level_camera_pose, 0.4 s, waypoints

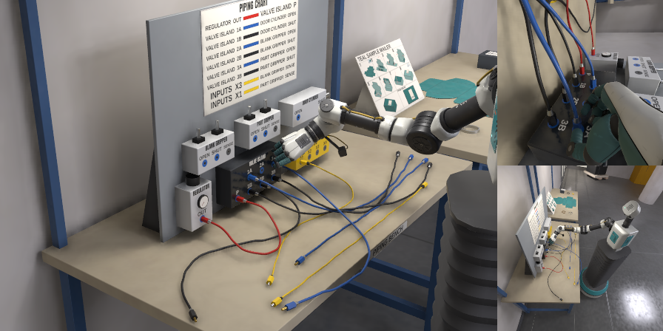R 84 859 1962, -65 67 36, -49 0 -87, 13, tips 18 27 106, 17 66 108, 7 44 73, -10 40 64, -21 39 56. Base. Camera 963, 0 40 92, 100 1 0
R521715741435567536451500413013t500500500i500500500m500500500r500500500l500500500 B500500500

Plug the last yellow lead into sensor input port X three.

R531707739435567536451500413012t499501500m500500502r500500502l501500503
